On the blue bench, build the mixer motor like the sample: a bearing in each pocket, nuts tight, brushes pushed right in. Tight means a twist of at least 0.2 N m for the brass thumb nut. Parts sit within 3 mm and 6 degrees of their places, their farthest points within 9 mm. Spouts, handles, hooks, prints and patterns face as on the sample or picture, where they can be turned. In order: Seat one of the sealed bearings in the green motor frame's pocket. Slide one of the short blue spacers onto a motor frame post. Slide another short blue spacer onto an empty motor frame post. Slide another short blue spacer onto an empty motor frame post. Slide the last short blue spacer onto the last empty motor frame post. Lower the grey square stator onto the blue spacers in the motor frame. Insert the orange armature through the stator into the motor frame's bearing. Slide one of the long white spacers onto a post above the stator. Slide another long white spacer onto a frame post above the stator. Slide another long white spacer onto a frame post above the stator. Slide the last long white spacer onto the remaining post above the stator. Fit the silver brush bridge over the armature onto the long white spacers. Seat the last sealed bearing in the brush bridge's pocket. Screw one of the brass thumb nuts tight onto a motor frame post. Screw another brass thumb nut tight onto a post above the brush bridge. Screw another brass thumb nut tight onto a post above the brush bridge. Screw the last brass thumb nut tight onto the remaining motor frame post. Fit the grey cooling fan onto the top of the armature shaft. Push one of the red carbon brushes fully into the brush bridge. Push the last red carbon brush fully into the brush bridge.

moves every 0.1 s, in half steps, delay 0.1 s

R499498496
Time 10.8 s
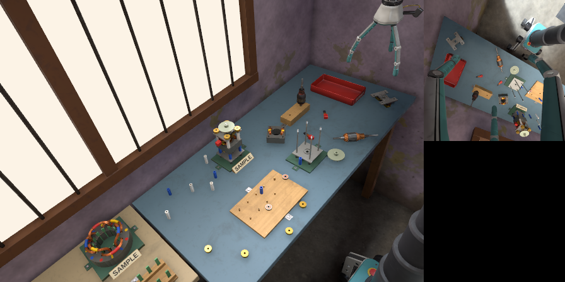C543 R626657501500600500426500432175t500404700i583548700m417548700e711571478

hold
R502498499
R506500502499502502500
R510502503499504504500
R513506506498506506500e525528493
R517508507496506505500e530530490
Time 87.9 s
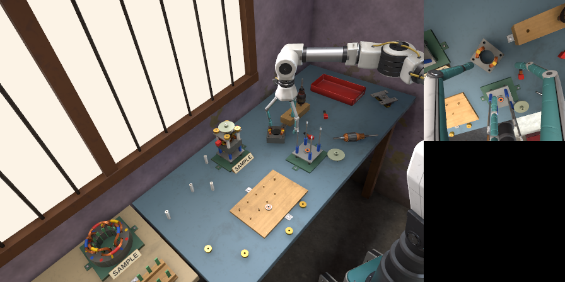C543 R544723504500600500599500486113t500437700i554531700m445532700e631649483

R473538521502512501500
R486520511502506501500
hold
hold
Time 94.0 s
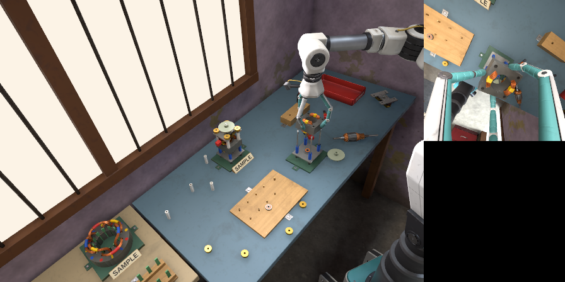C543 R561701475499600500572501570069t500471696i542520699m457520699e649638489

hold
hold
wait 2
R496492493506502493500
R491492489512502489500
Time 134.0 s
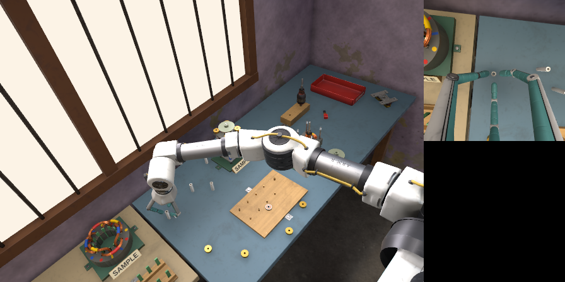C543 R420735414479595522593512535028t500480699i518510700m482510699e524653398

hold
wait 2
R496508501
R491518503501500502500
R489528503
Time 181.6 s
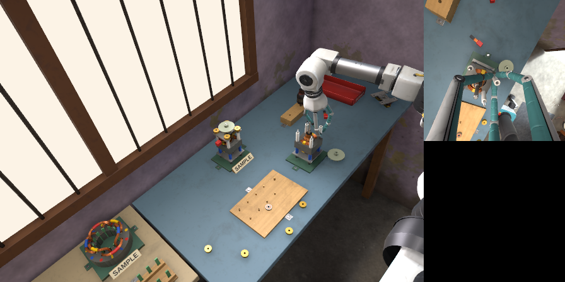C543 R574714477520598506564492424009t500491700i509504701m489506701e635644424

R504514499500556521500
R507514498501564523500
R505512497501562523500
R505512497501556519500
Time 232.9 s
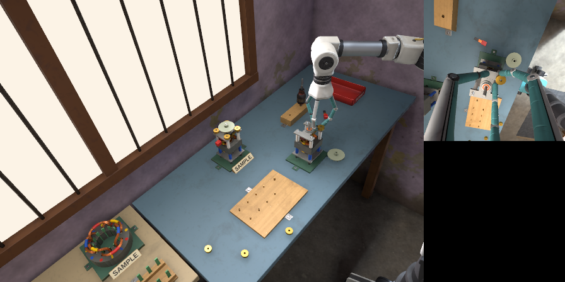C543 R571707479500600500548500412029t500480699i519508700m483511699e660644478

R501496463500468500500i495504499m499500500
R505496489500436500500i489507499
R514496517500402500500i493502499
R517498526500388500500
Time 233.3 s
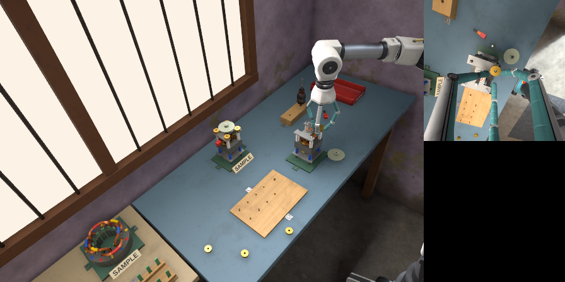C543 R572707473500600500561500421029t500480699i519512700m482510699e660644478

R513498520500414500500i499497499
R506498508500454500500i500496499
Ri501497500
Ri503498500
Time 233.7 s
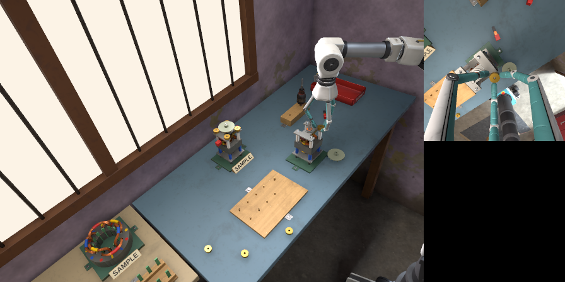C543 R574707476500600500593500462027t500480699i515512699m482510699e662645478

Ri503499501
R501498498500500500500t500502500i499498500m502500500
Rt500504500i497498500m504499500
R501500498i496498500
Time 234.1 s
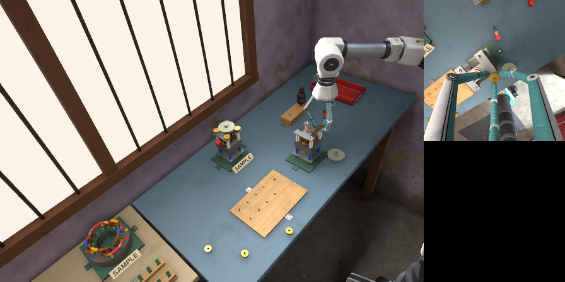C543 R574707476500600500593500464026t500481699i516509699m483510699e662645478

Rt500500501i499500500m501499500
R499498498500506500500t500504499i494497498m506496498
R499498496500538500500t500508497i490494496m511494496e504494499
R499498496500576500500i489494496m512493496
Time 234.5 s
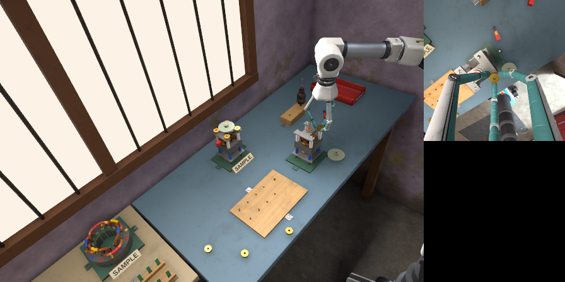C543 R574707476500600499592500462021t500483699i514508699m485509699e662645478

R501496496502604501500m510493496
R501496496500614500500i488496496
R499496498500616500500i487500496m507490496
R499496498500616500500i487502496m506488496
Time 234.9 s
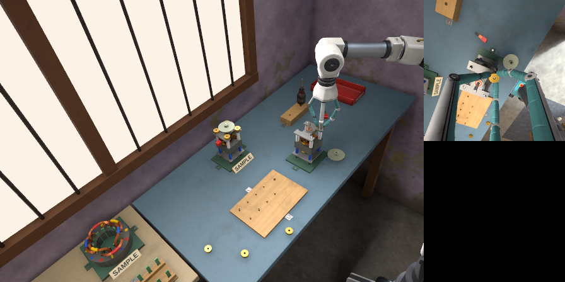C543 R574707476500600500555500416019t500484698i515503698m488512698e663644477

R499496498500616500500t500507498i484502496m507486496e504494499
R499496496500608500500t500508497i482502495m508483495
R497496497500578500500t500510497i480502494m509481494
R497496497i480504494m509480494
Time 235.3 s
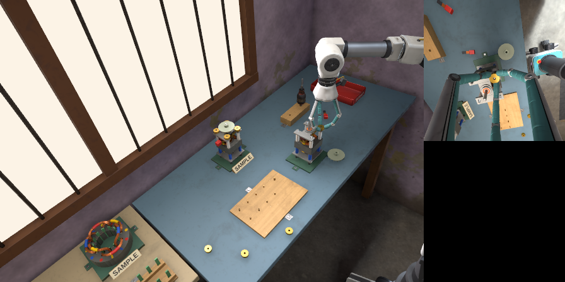C543 R574708476500600500491500400019t500485698i515503698m488512698e663644477

Ri479505494m508479494
hold
hold
R497494497t500505499i491501498m505491498
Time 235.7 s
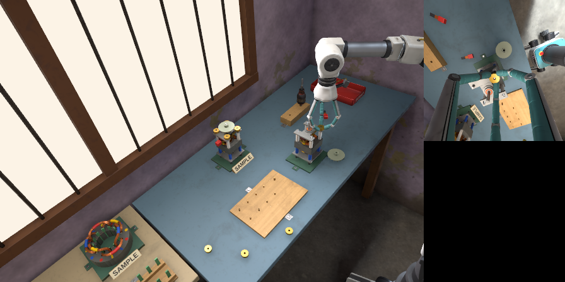C543 R574708476500600500481500402019t500485698i515503698m488512698e663644477

R497494497500494500500t500501500i500499500m501500500
R497494497500462500500t500499500i501501500m499500500
R499496498500424500500t500498500i501502500m498500500
R499496496502398501500t500498500m497500500
R499498496502388501500t500497500i501501500m497501500
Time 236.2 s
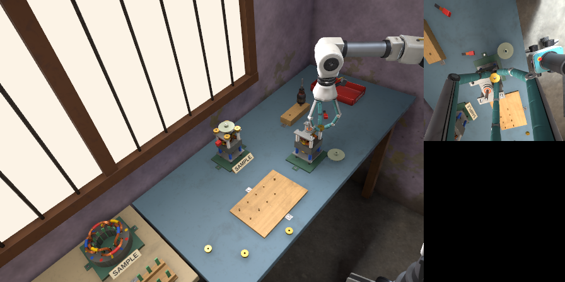C543 R574707476500600500500500400023t500483698i518504699m487513699e662644477

R499498496500386500500i502501500
R501498498500384500500i502501499e504500499
R501498498500384500500m499501500
R501496498500390500500t500499500i501502500m499500500
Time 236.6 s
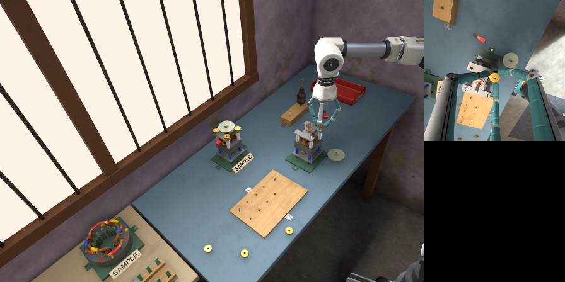C543 R574707476500600500563500422028t500480698i519505699m484514699e662645478

R501498496500424500500t500498500i501504501m497499500
R501498498500460500500t500497500i501505501m497498500
Rt500498501m497498501
Ri500502501
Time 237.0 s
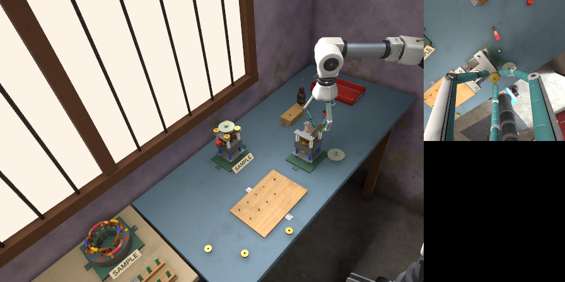C543 R574707476500600500593500463032t500478699i520509699m482513699e662645477

Rt500499501
R499498496t500502500i498500500m502498500
Rt500505500i495498500m505497500
R499500496t500505500m505497500
Rt500505500i496498500m504497500
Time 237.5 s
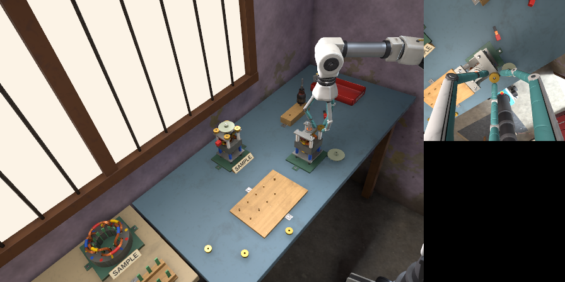C543 R574707476500600500593500464029t500479699i519510699m482511700e662645477

R501498498500506500500t500503499i496498499m504497499
R501496498500532500500t500510497i488493496m513492495
R501496498500560500500t500513495i483490493m518490492
R501496498502582501500t500514495i483491493m519489492
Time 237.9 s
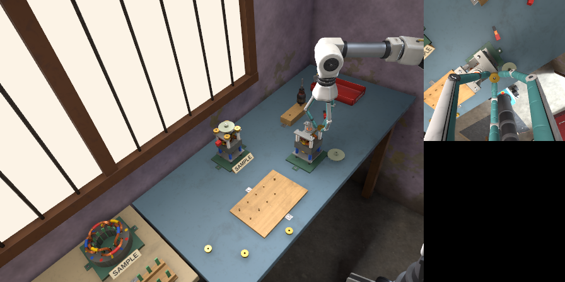C543 R574707476500600499591500459021t500483699i514508699m485509700e662645477

R501496496502586501500t500512496i484493494m516488493
R501496496500562500500i482496494m515486493
R501496498500532500500t500512496i479498493m514483492
Rt500514495i476499492m515480491
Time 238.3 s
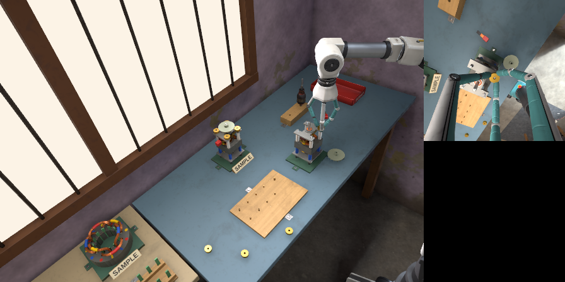C543 R574708476500600500563500422019t500485698i516503699m490512699e663645477

Rt500516494i474499491m516477490
Ri472499490m517476489
Ri472500490m517475489
Rt500516494i471500490m517474489
R499494496t500517494i470501490m517473489
Ri469501489m517472488
R499492496i469502489m517471488
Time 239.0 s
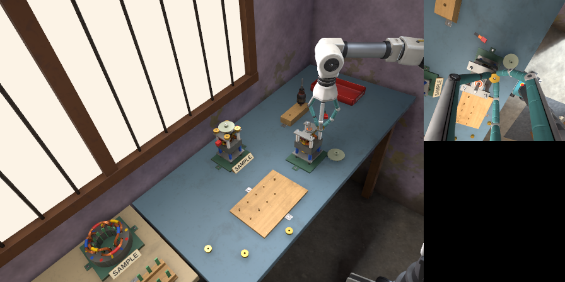C543 R574708476500600500560500420018t500486698i515503698m489512699e663645477

Ri469503489m516471488
hold
hold
R499494496500528500500i468503489m517470487e504492499
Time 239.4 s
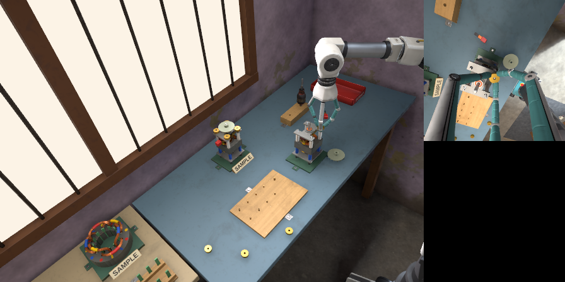C543 R574708476500600500560500420018t500486698i514504698m488511699e663645477

R499494496500550500500
R499494496500550500500t501517494m517469487
hold
Rt501518494i468502489m519469487
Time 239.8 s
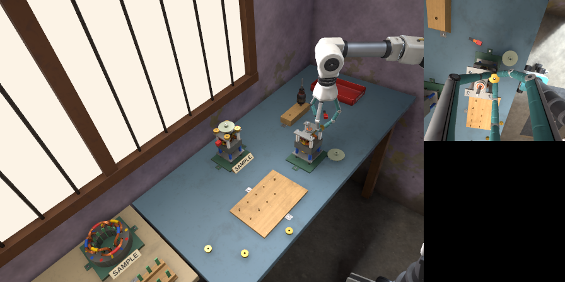C543 R574708477500600500541500409018t500486698i514505698m487510699e663644477

hold
hold
R497494495500536500500
R497494495500564500500
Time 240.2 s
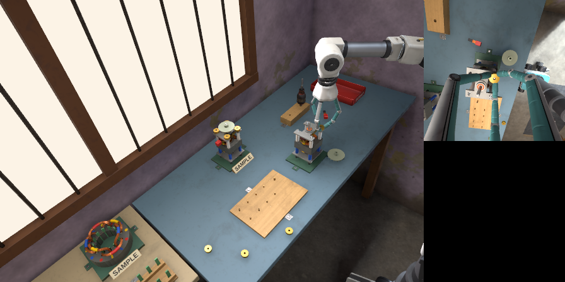C543 R574708477500600500539500408018t500486698i514505698m486510699e663644477

R497494495500562500500t501517494i469502489m519470487
hold
R497494495502514501500t501516494i469504489m518470487
hold
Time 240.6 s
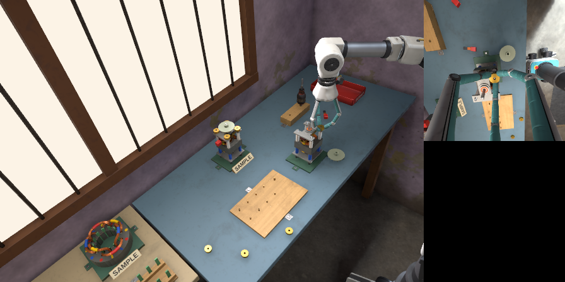C543 R574707476500600500511500401018t500485698i514504698m487511699e663644477

hold
R498494499t500515495i483493493m518482490
R505490497t500504499i514498506m506503499
R504478493t500495501i528503510m488514506
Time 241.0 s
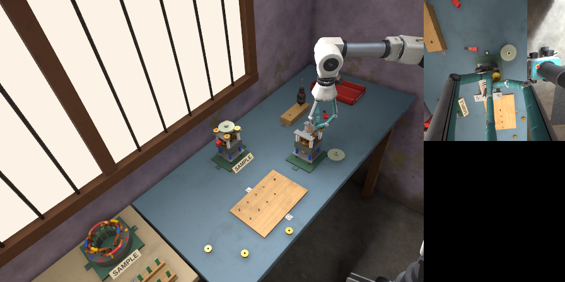C543 R573707477499600500510500400013t500488697i488508690m493491693e662644477

R501464488t500487502i529506508m483516506
R490456470t500488502i522506504m485516504
R475454449i510503501m495511501
R456472416i503500500m501506500
